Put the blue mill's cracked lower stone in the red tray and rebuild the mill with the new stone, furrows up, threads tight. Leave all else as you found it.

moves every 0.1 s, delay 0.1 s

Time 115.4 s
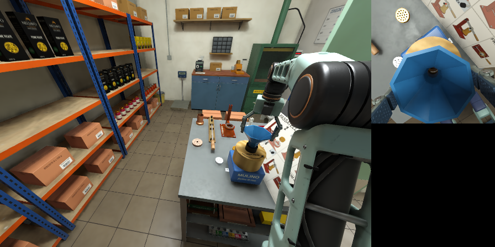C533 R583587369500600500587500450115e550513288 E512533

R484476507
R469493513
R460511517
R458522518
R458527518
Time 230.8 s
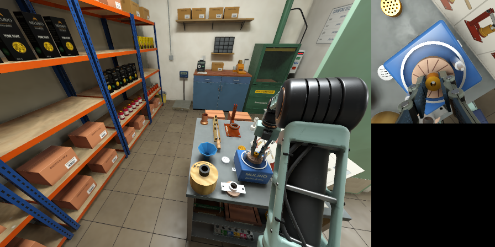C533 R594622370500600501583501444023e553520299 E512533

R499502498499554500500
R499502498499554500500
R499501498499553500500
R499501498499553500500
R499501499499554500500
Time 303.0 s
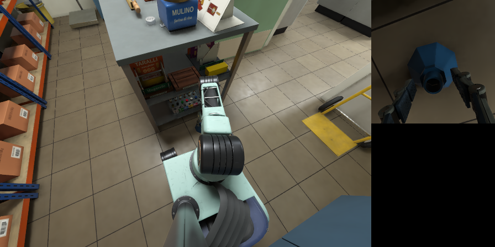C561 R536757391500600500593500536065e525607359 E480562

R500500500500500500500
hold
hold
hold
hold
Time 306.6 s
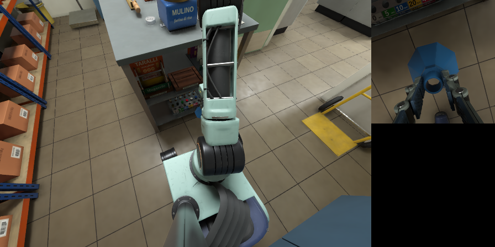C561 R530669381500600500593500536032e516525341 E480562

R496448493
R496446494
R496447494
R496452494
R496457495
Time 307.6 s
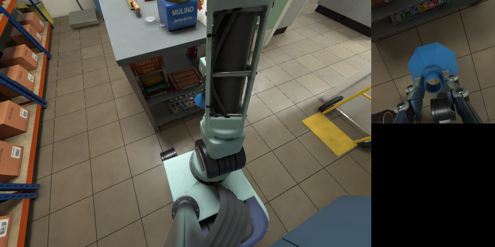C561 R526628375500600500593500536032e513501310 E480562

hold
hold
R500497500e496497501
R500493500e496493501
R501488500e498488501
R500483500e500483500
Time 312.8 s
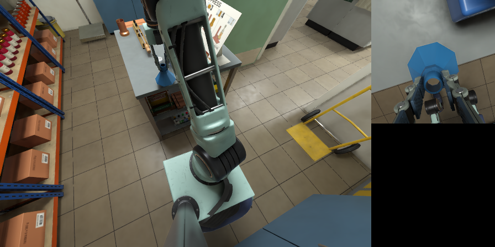C561 R464605398501600499593500537032e490512319 E480562

R472507516
R485512509
R494516503
R499516501
R500514500
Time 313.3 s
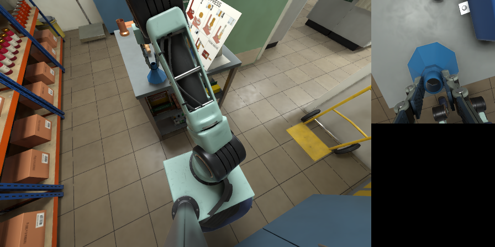C561 R451610405500600500593500537032e484522327 E480562

R501510500
hold
R500502500
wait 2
R500501500
R500500500500499499534
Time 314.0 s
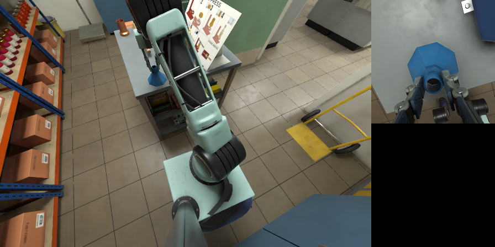C561 R451614406500600500593500537032e483523327 E480562

hold
hold
hold
hold
hold
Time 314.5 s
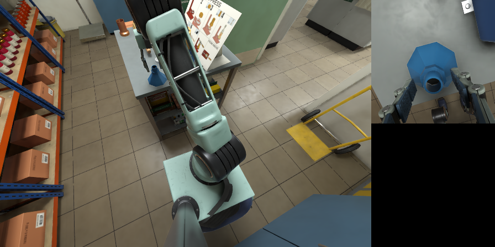C561 R451614406501600500593499538066e483523327 E480562

hold
hold
R500490500
R500481499
R500479498
R501483497501501501500
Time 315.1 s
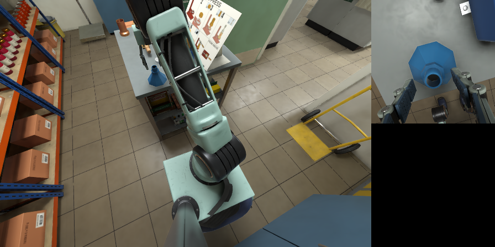C561 R451609405501600500593499538066e484522327 E480562

R501489497507500503500
R501494496513500505500
R502496495516500506500
R502497495517500506500
R502498494517500506500
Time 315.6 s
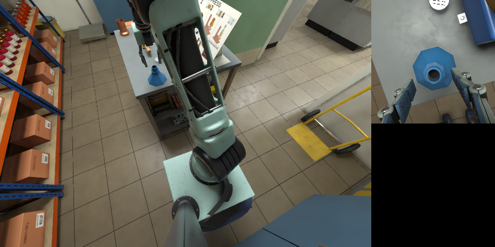C561 R452605403493598519593500537066e489511315 E480562

R502499493516500506500
R503499494516500506500
R502499495517500506500
R502500495517500506500
R501500494516500506500
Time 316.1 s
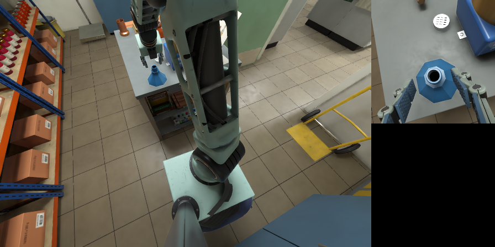C561 R453604400481586548593499537066e497500299 E480562

R501501495516500506500
R501502495516500506500
R501504494516500506500
R502506494516500507500e482504492
R503508495517500506500e479507501
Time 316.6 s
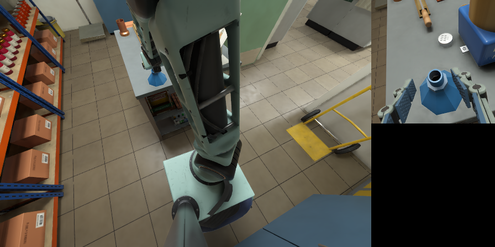C561 R454606397472565571593500537066e495498289 E480562

R504509496517500506500e473512507
R501511495517500506500e465518512
R501511496517500506500e458525516
R502511496517500506500
R502511495517500507500
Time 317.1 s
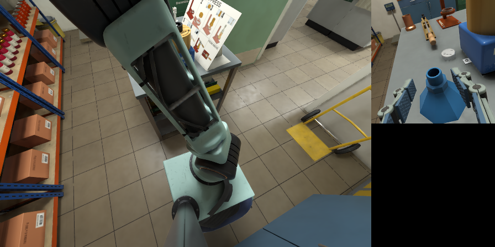C561 R456611394466536587593500536066e479506293 E480562

R502511496516500507500
R501511496516500507500
R501510496516500506500
R501509496514500505500
R500505497508500503500
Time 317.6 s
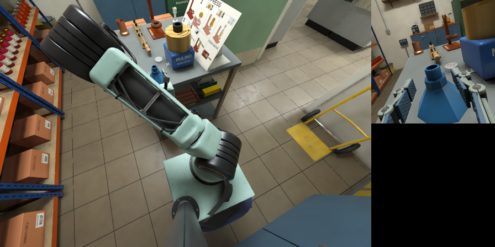C561 R457617391464505593593500536066e455531305 E480562

hold
hold
hold
R498503508
R496507515
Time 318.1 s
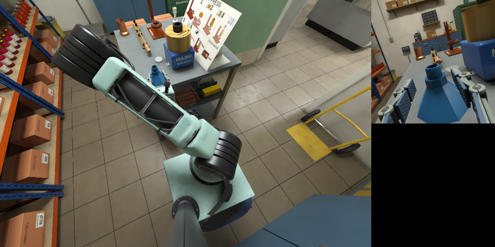C561 R457618391464500593593500536066e451538307 E480562

R494508518
R493506518
R494504517
R495502516500500500500e499505503
R495500514
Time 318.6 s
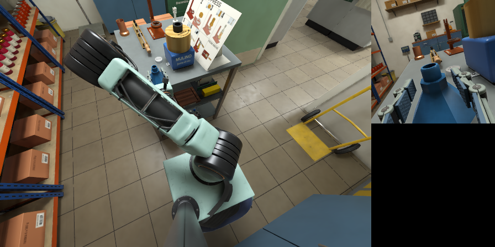C561 R453621401464500593593500536066e451541311 E480562

R495500511
R497500507
hold
hold
R500500499500500500460
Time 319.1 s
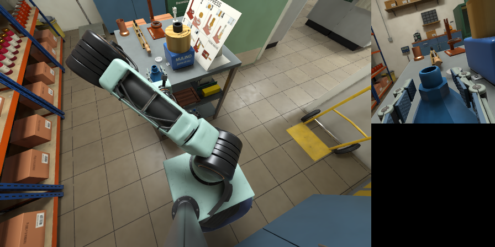C561 R452621405464500593593500536066e451542312 E480562

R500500500500500500460
R500500500500500500460
R500500500500500500460
R500500500500500500460
R500500500500500500490
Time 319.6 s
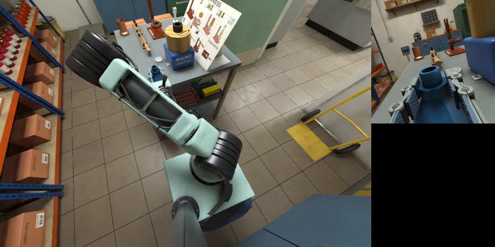C561 R452621405464500593593500536044e451542312 E480562

R500500500500500500490
R500500500500500500490
hold
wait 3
R500491500
R500481500
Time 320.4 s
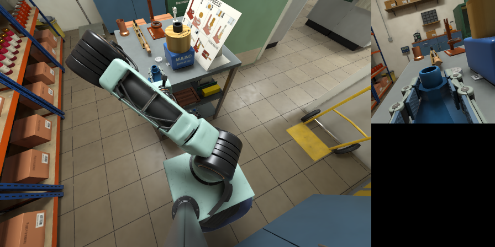C561 R452621405464500593593500536043e451542312 E480562

R500473500
R500471500502500497500
R500474500507500482500
R501478500513500466500e491494473
R500480500516500459500e485501470
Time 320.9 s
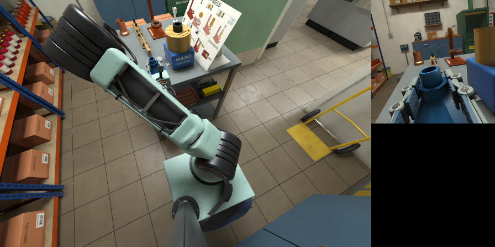C561 R452608405464501593591480536043e455531305 E480562

R500480500517500458500e485504470
R500480500516500459500e486506470
R500480500516500458500e485509469
R500479500517500459500e484513469
R500480501517500459500e483517470
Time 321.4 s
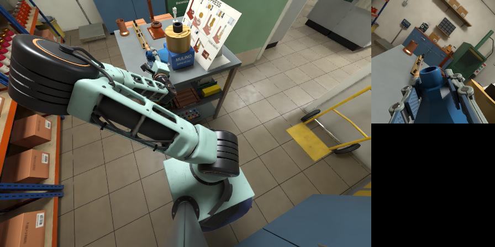C561 R452597405463500593546413518043e448533289 E480562

R500480501516500459500e483521471
R502479501516500458500
R503479502517500458500
R503479504517500459500
R503479505516500459500
